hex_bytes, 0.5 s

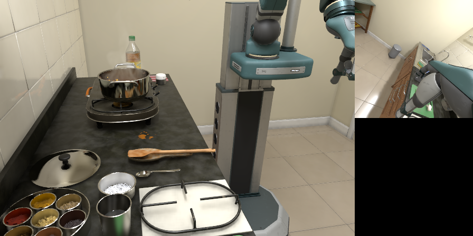R 352 176 552, 0 100 -3, -3 -3 -100, 67, tips 15 -10 124, 15 102 125, 6 44 74. Base. Camera 1343, 0 41 91, 100 0 0

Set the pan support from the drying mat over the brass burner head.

7047D19218C0972A8E8488038C67D080172E7CC800800800800800800
